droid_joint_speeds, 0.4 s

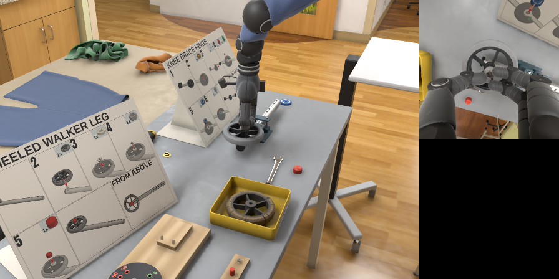R joints 129 28 -144 103 -51 26 -144, 791 -256 918, -1 0 -100, 51 -86 -1, 5, tips 0 -15 159, 15 15 160, -15 9 160. Torso joints 602. Base. Camera 116 740 1585, 55 -66 -51, -77 -64 1

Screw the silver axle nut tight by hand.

[-0.06, 0.06, 0.12, -0.01, -0.12, -0.04, 0.69, 1.00, 0.000, 0.024, -0.014, 0.000, -0.023, -0.008, 0.000, -0.009, -0.010, 0.000, 0.000, 0.000, 0.000]
